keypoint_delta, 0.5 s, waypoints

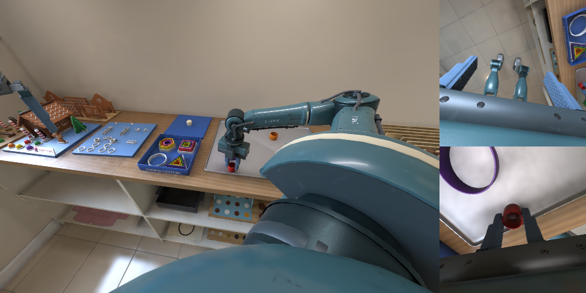R 52 449 413, 0 100 -1, 90 -1 -44, 31. L -385 159 211, 0 100 0, 70 0 72, 110. Base. Head -46 40. Camera 482, 0 64 76, 100 0 0

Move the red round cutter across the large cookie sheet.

R542452537505501501494501500 L500500500 B500500500
